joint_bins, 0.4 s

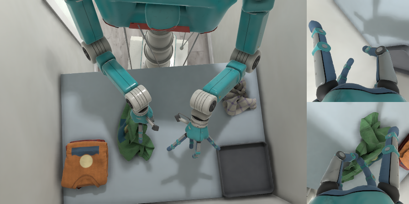R joints 27 -3 -32 95 4 -100 133, 450 -39 907, 32 7 -94, -2 -100 -8, 0, tips 0 -8 119, 84 0 118, 0 4 117, -75 0 122. L joints 24 15 -29 108 -4 -78 46, 548 158 987, 78 -2 -62, -62 -14 -78, 34, tips 0 24 123, 92 0 112, 0 -24 123, -96 0 109. Torso joints 553. Base. Camera 499 6 1932, -13 -1 -99, -7 100 0

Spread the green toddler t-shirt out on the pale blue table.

128 129 126 130 126 128 127 0 128 128 128 128 128 128 128 128 128 128 128 128 128 128 128 128 128 128 128 70 128 128 128 128 128 128 128 128 128 128 128 128 128 128 128 128
